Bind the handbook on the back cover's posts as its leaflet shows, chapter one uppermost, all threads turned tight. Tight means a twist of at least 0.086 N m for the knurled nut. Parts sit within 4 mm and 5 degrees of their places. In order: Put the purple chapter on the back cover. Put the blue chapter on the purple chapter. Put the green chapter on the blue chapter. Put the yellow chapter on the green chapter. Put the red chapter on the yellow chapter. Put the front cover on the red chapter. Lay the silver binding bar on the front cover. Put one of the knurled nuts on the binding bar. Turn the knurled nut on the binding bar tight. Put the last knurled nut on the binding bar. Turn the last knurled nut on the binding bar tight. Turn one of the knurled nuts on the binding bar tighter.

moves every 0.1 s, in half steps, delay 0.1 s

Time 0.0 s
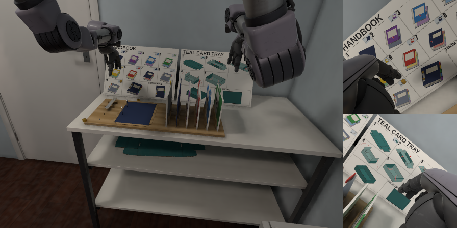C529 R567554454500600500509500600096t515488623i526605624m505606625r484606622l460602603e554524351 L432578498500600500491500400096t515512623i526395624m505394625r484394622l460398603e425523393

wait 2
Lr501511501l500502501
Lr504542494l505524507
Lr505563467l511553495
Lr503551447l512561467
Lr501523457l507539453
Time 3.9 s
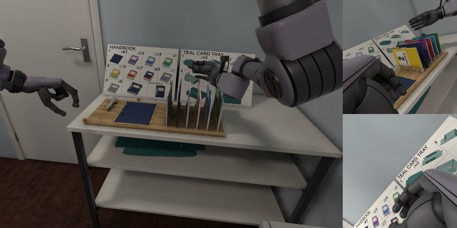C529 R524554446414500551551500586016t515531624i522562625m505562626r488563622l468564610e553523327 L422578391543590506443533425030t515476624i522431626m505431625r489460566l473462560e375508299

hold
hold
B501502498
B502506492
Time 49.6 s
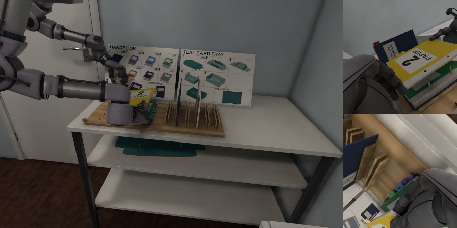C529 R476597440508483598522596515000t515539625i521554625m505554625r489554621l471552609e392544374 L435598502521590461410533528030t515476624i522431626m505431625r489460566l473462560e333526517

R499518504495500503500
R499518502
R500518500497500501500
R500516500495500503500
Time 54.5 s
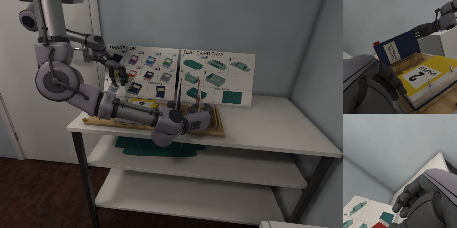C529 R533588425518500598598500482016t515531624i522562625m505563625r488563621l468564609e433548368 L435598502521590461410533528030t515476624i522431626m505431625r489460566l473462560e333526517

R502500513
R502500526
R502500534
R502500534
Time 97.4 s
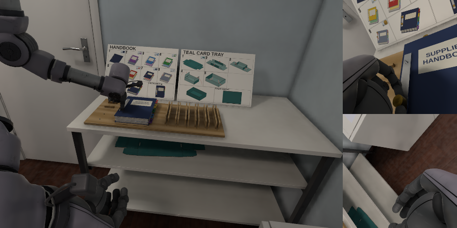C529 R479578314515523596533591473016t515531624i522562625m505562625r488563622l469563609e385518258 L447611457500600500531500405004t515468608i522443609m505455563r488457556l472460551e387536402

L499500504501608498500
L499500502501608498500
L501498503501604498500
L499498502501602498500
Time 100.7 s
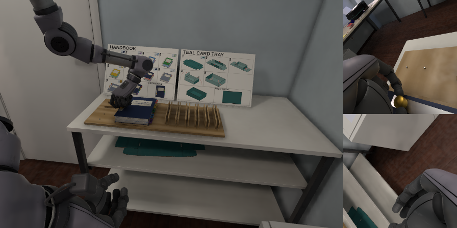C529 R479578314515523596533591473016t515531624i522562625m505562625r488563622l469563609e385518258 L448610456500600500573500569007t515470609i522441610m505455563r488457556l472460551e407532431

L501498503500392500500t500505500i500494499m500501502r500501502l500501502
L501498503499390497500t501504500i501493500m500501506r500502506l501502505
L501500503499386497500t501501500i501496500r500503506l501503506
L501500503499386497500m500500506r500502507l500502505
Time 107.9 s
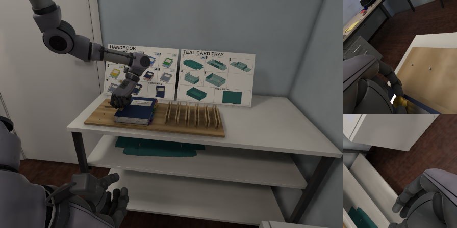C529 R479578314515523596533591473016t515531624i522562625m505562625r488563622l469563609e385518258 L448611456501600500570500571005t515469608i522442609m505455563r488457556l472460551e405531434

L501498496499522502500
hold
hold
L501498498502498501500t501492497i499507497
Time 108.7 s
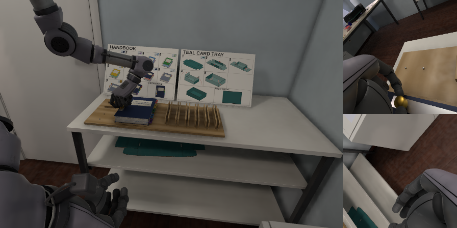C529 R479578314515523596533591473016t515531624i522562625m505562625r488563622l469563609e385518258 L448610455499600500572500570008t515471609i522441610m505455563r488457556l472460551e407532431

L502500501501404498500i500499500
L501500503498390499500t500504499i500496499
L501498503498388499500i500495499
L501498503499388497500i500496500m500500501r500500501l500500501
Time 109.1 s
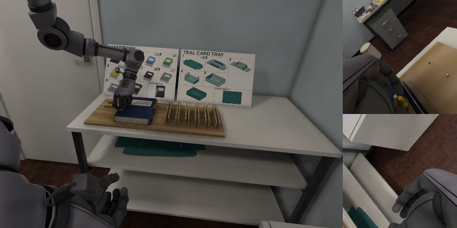C529 R479578314515523596533591473016t515531624i522562625m505562625r488563622l469563609e385518258 L449610456499600501508499600012t515474608i522437609m505455563r488457556l472460551e393528442

L501500503499388497500t500500501i500497501m500501505r500501505l500501504
L499500504499388497500t500499501m500500506
L499500504499386497500m500500506r500501505l500501505
L497500503499388497500m500500506r500501505l500501504
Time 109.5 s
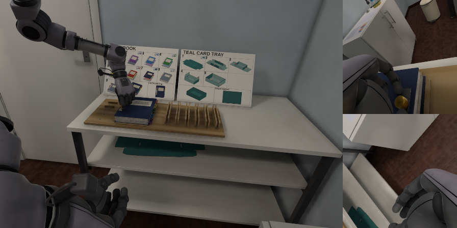C529 R479578314515523596533591474016t515531624i522562625m505562625r488563622l469563609e386518258 L449610456498600500442499582014t515474608i523434610m505456568r488458560l473461555e378524446

L499500504501388496500t500499500m500501505r500501505l500501504
L499500502501394496500r500501504
L498500499501400496500m500500502
L497500501503404499500m500500501
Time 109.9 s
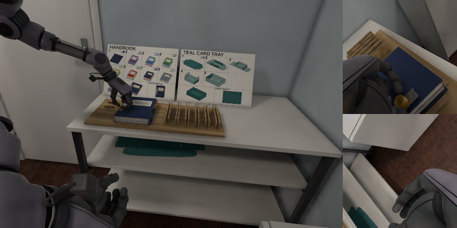C529 R479578314515523596533591473016t515531624i522562625m505562625r488563622l469563609e385518258 L448610457499600499402499519012t515473608i523434610m505457573r489460566l473462559e362522439

L498498499503406499500
L500500500503410499500
L498500499504408499500
L498500499504406499500
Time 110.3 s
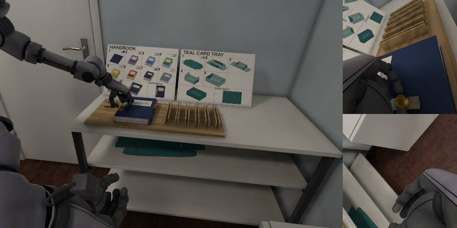C529 R479578314515523596533591473016t515531624i522562625m505562625r488563622l469563609e385518258 L448610457499600498410499456012t515473609i523434610m505456574r489460566l473462559e359526421

L499500497504400499500
L499502497502394501500
L501500498502388501500
L499500497502390501500
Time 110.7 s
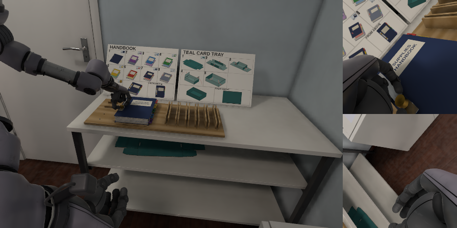C529 R479578314515523596533591473016t515531624i522562625m505562625r488563622l469563609e385518258 L447610457500600499463499407012t515473609i523434610m505456574r489460566l473462559e366531407

L499498497504390501500
L499500497501388503500
L501498496501390503500
L501498496501388504500
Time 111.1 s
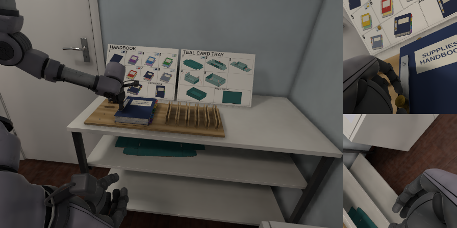C529 R479578314515523596533591473016t515531624i522562625m505562625r488563622l469563609e385518258 L447610456502600500539499408012t515473608i523434610m505456574r489460566l473462559e382535402

L501498496499388504500
L503500499499390502500
L503500499499388502500
L503502499499390504500
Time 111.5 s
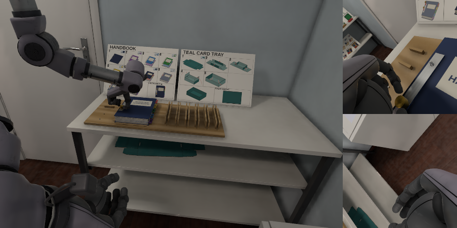C529 R479578314515523596533591473016t515531624i522562625m505562625r488563622l469563609e385518258 L447611456502600501596499472012t515473608i523434610m505456574r489460566l473462559e404536411

L503500499497424503500
L500498500497464503500
hold
hold
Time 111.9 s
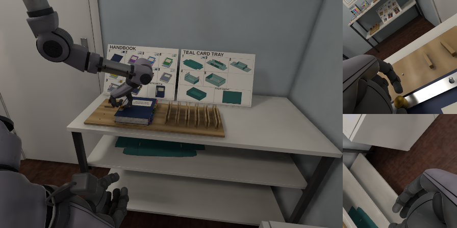C529 R479578314515523596533591473016t515531624i522562625m505562625r488563622l469563609e385518258 L447611455500600500600500506012t515473608i523434610m505456574r489460566l473462559e408535418

Li500501500
Lt500496500i499505500
hold
Lt500496500i499505500
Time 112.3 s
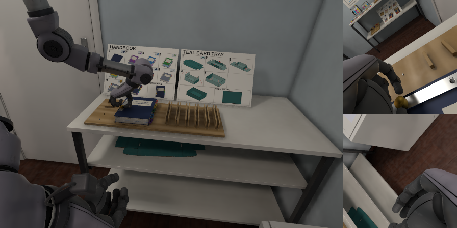C529 R479578314515523596533591473016t515531624i522562625m505562625r488563622l469563609e385518258 L447611455500600500600500506009t515471609i522437610m505456574r489460566l473462559e408535418

Lt500501499i500501499
Lt501498498i500503498m500500499r500500499l500500499
Lt501494497i499506496m500500497r500500497l500500497
Lt501496498i500504498
L500500500500504500500t501494499i500504499m500500497r500500497
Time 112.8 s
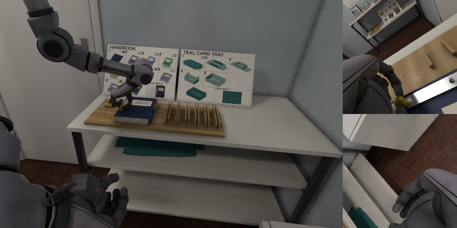C529 R479578314515523596533591473016t515531624i522562625m505562625r488563622l469563609e385518258 L447611455500600500600500506006t515470608i522442608m505456572r489460564l473462557e409535418

L500500500501536498500m500500497r500500497l500500498
L499500502501580498500m500500497l500500498
L497502501500608500500t501494498i500505498m500500497r500500497l500500498
L497500503502614501500t501493497i500506497m500500497l500499498
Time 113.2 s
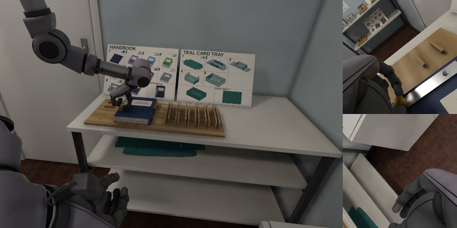C529 R479578314515523596533591473016t515531624i522562625m505562625r488563622l469563609e385518258 L447611456500600499596499470005t515469608i522441609m505456569r489460561l473462555e403536410

L499500504503616499500t501492497i499508497m500500497r500499497l500499498
L499500504503612499500t501491496i499509496m500500497r500499497l500499498
L499500502501612498500t501490495i499509495m500500497l500499498
L499502502500612500500t502488495i499510494m500499498r500499498
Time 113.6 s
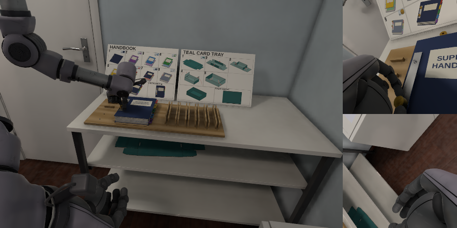C529 R479578314515523596533591473016t515531624i522562625m505562625r488563622l469563609e385518258 L447610457500600500553500415005t515469608i522442609m505456565r488459558l473461553e390536403

L501502503501610498500m500499498l500499499
L501500503501610498500r500499499
L501500503499608497500
L501500503498604499500
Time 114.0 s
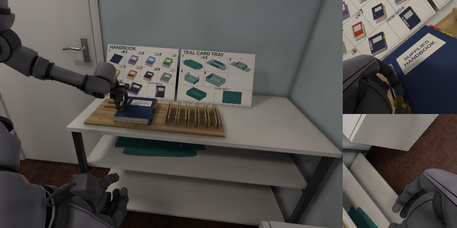C529 R479578314515523596533591473016t515531624i522562625m505562625r488563622l469563609e385518258 L448611457499600500468500405005t514469608i522442609m505455563r488458556l472460551e368532406

L501500503499600497500
L502500501499598497500
L502500501499594497500
L502500501500588500500
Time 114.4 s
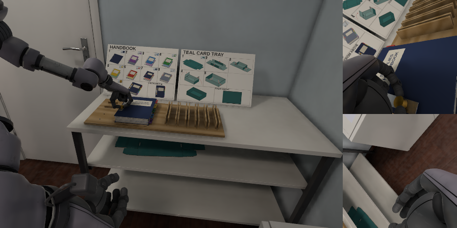C529 R479578314515523596533591473016t515531624i522562625m505562625r488563622l469563609e385518258 L448611457500600500419500442005t515469608i522442609m505455562r488457556l472460551e361528414

L501500503500590500500
L502500501497590501500
L502500501497594501500
L503500499497598501500
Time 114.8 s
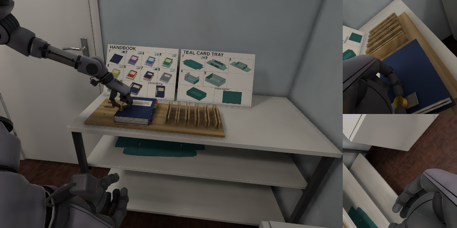C529 R479578314515523596533591473016t515531624i522562625m505562625r488563622l469563609e385518258 L448611457499600501400499510005t515469608i522442609m505455562r488457556l472460551e361523435

L503500499498600499500
L503500499496604501500
L503498499497606501500
L501498498497606501500
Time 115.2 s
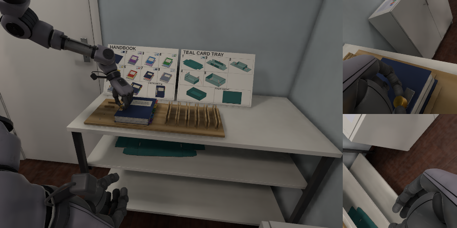C529 R479578314515523596533591473016t515531624i522562625m505562625r488563622l469563609e385518258 L449611456500600501425499566005t515469608i522442609m505455562r488457556l472460551e369522444

L501500496497608501500
L501500496497612501500
L501500496499612502500
L499500497499612502500
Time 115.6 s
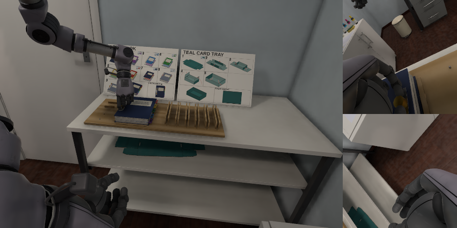C529 R479578314515523596533591473016t515531624i522562625m505562625r488563622l469563609e385518258 L448611456501600500492500600005t515469608i522442609m505455562r488457556l472460551e388527444

L499500497499612502500
L499500497501614503500
L499498497501594503500
L501498496501552503500
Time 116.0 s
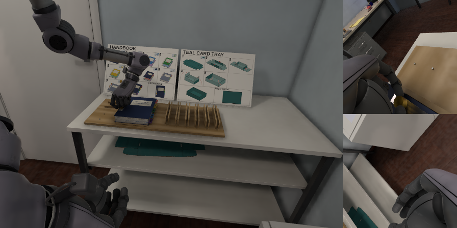C529 R479578314515523596533591473016t515531624i522562625m505562625r488563622l469563609e385518258 L448611456501600500566500575005t514469608i522442609m505455562r488457556l472460551e405532433

hold
hold
hold
L501498498500498500500t502494497i500506497
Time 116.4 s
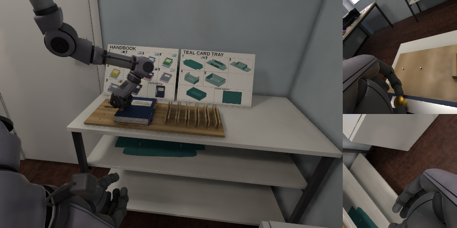C529 R479578314515523596533591473016t515531624i522562625m505562625r488563622l469563609e385518258 L448611456500600500582500558005t515469608i522442609m505455562r488457556l472460551e409533428

L501496498500494500500t500499500i500501500
L501496498500478500500t500501500i500499500
L503498499500456500500
L502498501500428500500t500501499i500499499
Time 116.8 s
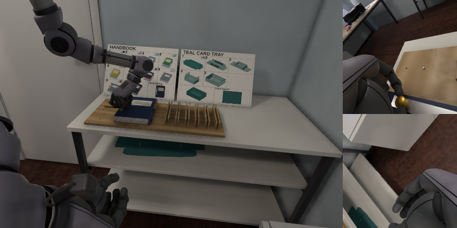C529 R479578314515523596533591473016t515531624i522562625m505562625r488563622l469563609e385518258 L448610455500600500575500566007t515470609i522441610m505455562r488457556l472460551e408532429

L501500503500404500500i500499499
L501500504498392499500t500504500i500496500
L501500504499388497500t500504500
L501498503499386497500t500503500i500496500m500501502r500501502l500501502
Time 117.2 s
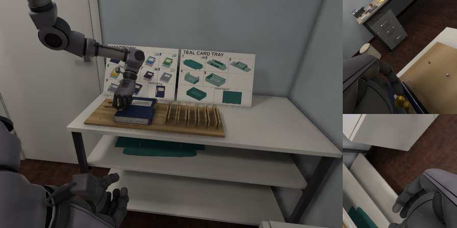C529 R479578314515523596533591473016t515531624i522562625m505562625r488563622l469563609e385518258 L449610456499600501508499600012t515474608i522437609m505455562r488457556l472460551e393528442

L501498503499388497500t500499500i500498500m500501506r500501505l500501504
L499500504499388497500t501498500r500502508l501502505
L499500504499388497500m500500506r500502506l500501505
L499500502501388498500i500499500m500500506r500501505l500501504
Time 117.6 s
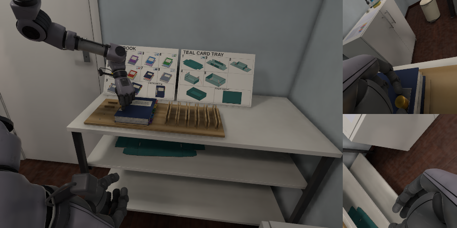C529 R479578314515523596533591474016t515531624i522562625m505562625r488563622l469563609e386518258 L449610456498600500442499581012t515473608i523435609m505456568r489459562l473462556e378524446

L499500502501390496500m500500505
L497500501501392496500r500500502
L497500501501398496500l500500501
L499498502503406497500m500500501
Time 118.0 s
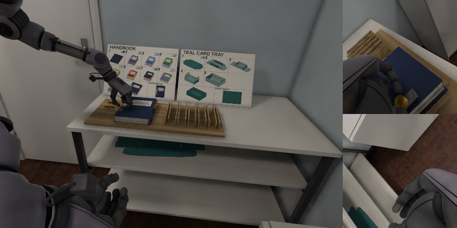C529 R478578314515523596533591473016t515531624i522562625m505562625r488563622l469563609e385518258 L448610457499600499402499518012t516472608i523434609m505456573r489460565l473462559e362522438

L498500499503410499500
L498500499503410499500
L498502499503408499500
L499500497504408499500
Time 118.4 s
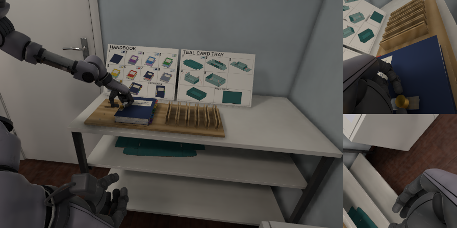C529 R479578314515523596533591473016t515531624i522562625m505562625r488563622l469563609e385518258 L448610457500600498415499448012t516472608i523434609m505457574r489460566l473462559e360527417

L499500497504402501500
L499500497502394501500
L500500500502388501500
L499500497504388501500
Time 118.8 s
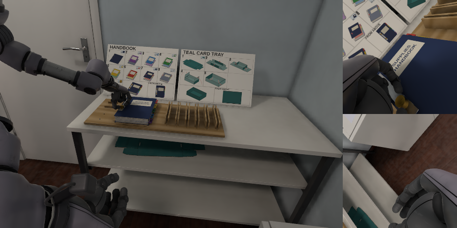C529 R479578314515523596533591473016t515531624i522562625m505562625r488563622l469563609e385518258 L447610457501600498471499404012t516472608i523434609m505457574r489460566l473462559e369532405

L499500497504386501500
L499500496501388503500
L501498498501388503500
L501498496501388504500
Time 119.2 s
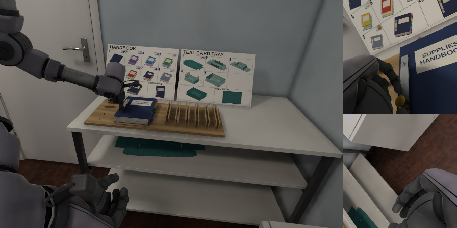C529 R479578314515523596533591473016t515531624i522562625m505562625r488563622l469563609e385518258 L447610457502600500548499412012t516472608i523434609m505457574r489460566l473462559e387536403

L501498496499388504500
L503498497499390502500
L503500499499390502500
L503502499499390504500
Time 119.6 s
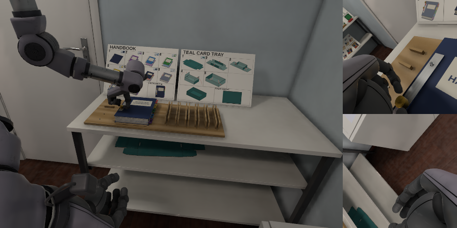C529 R479578314515523596533591473016t515531624i522562625m505562625r488563622l469563609e385518258 L447610456502600501596499472012t516472608i523434609m505456574r489460566l473462559e404536411

L503500499499424504500
L500500500497464503500
L499500497497492501500
L500500500
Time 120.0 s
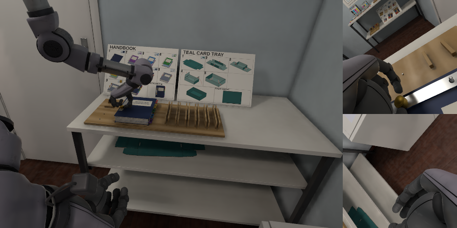C529 R479578314515523596533591473016t515531624i522562625m505562625r488563622l469563609e385518258 L447611455500600500600500506012t516472608i523434609m505456574r489460566l473462559e408535417

Lt500499500
Lt500496500i500504500
hold
Lt500496500i500504500
Lt500502500i500504500
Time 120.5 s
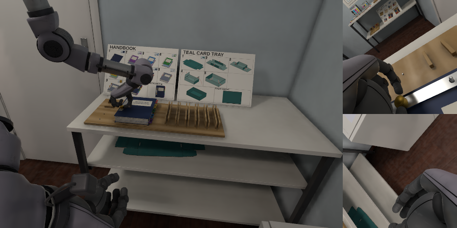C529 R479578314515523596533591473016t515531624i522562625m505562625r488563622l469563609e385518258 L448611456500600500600500506008t516470608i522438609m505456574r489460566l473462559e409535418

Li500504500
Lt500500499i500501500
Lt501494498i500504498m500500498r500500498l500500498
Lt501489496i499507495m500500497r500500497
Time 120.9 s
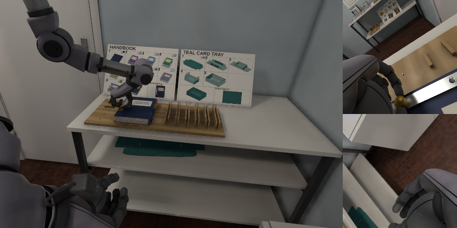C529 R479578314515523596533591473016t515531624i522562625m505562625r488563622l469563609e385518258 L447611456500600500600500506008t515471608i522441609m505456574r489460566l473462559e409535418

Lt501489496i499509495m500500497l500500497
L500500500500502500500t501489496i499510495m500500497r500500497
L497500501500536500500m500500497r500500497l500500498
L497500501500580500500t502489496m500500497l500500498
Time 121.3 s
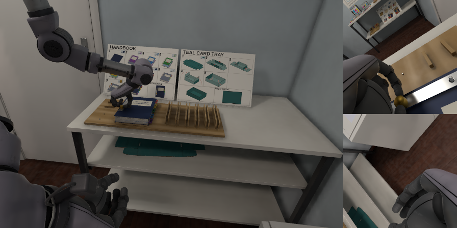C529 R479578314515523596533591473016t515531624i522562625m505562625r488563622l469563609e385518258 L448611456500600500600500505005t515468607i522441609m505456571r489460563l473462556e409535418

L497500501500608500500m500500497r500500497l500500498
L497500501500614500500m500500497l500500498
L499500502501616498500m500500497r500499497l500499498
L499500504501614498500
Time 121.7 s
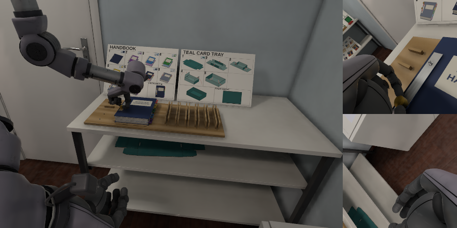C529 R479578314515523596533591473016t515531624i522562625m505562625r488563622l469563609e385518258 L447611456500600499576500435004t515468608i522441609m505456566r489460559l473462554e395537405

L499500502501614498500m500500497l500499498
L501500503501612498500m500499498r500499499
L501500503501612498500
L501500503501612498500m500499499r500499499l500499499
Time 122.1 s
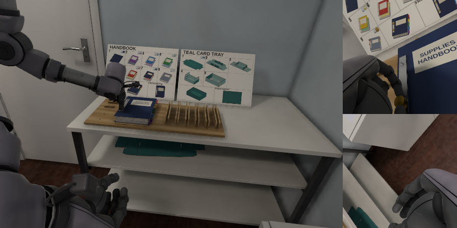C529 R479578314515523596533591473016t515531624i522562625m505562625r488563622l469563609e385518258 L447611457500600499517500401004t515468608i522441609m505456564r488459557l473461552e381535402

L501500503501606498500
L502500501501604498500
L504500501498600499500
L504500501498598499500
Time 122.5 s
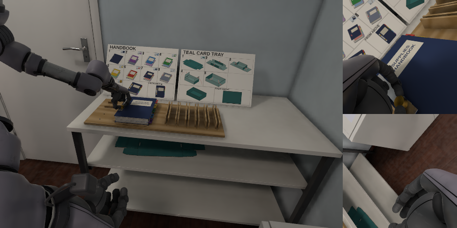C529 R479578314515523596533591473016t515531624i522562625m505562625r488563622l469563609e385518258 L448611457499600501436500423005t514468608i522441609m505455563r488458556l472460551e363529411

L502500501499594497500
L502500501499592497500
L502500501498590499500
L503500499499590502500
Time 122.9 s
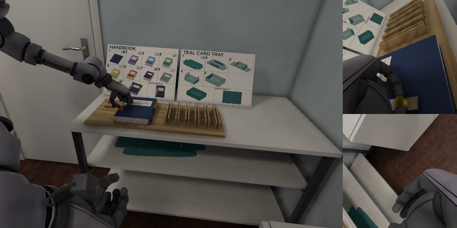C529 R479578314515523596533591473016t515531624i522562625m505562625r488563622l469563609e385518258 L448611457500600501403500478005t515468608i522441609m505455563r488458556l472460551e359525426

L503500499499594502500
L503500497497598501500
L503498497496602501500
L501498496496604499500
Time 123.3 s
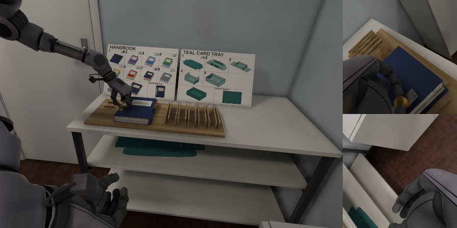C529 R479578314515523596533591473016t515531624i522562625m505562625r488563622l469563609e385518258 L449611457499600501410499544005t514468608i522441609m505455563r488458556l472460551e366522442

L501498496498604499500
L501500496497608501500
L501500496497608501500
L499498496499612502500
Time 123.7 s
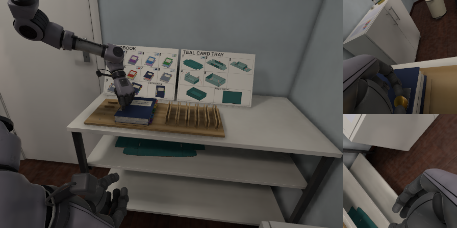C529 R479578314515523596533591473016t515531624i522562625m505562625r488563622l469563609e385518258 L449611456501600501454499589005t515468608i522441609m505455563r488458556l472460551e378524446

L499498496499614502500
L499500496499612502500t503489495r500499500
L497500497499616502500
L497498497501616503500
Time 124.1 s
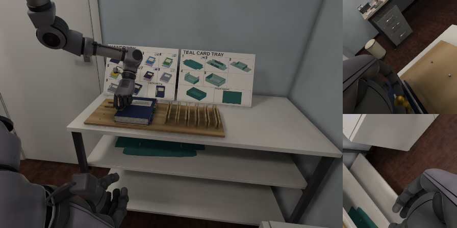C529 R479578314515523596533591473016t515531624i522562625m505562625r488563622l469563609e385518258 L448611456501600500541500591005t515468608i522441609m505455563r488457556l472460551e402531436

L497498497501592503500
L499498497501550503500
L498498499501518503500
hold
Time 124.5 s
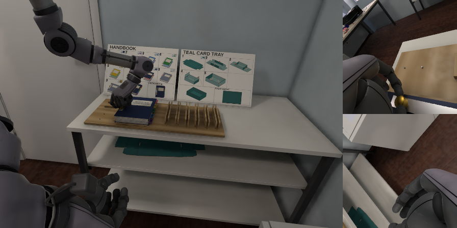C529 R479578314515523596533591473016t515531624i522562625m505562625r488563622l469563609e385518258 L448611455501600499581500559005t515468608i522441609m505455563r488457556l472460551e408532429

hold
L500498500500498500500t502494497i500506497
L500496500500492500500t500499500i500501500
L500496500500478500500t500501500i500499500
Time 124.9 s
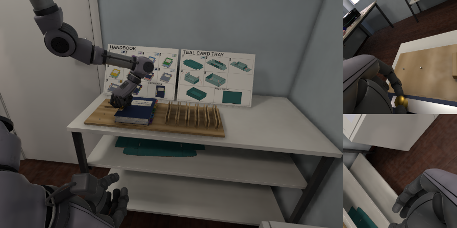C529 R479578314515523596533591473016t515531624i522562625m505562625r488563622l469563609e385518258 L448611455500600500581500558005t515468608i522441609m505455563r488457556l472460551e409532428

L500496500500458500500
L502498501500430500500t500501499i500499499
L501500503500406500500i500499499
L501500503500392500500t500504500i500496500
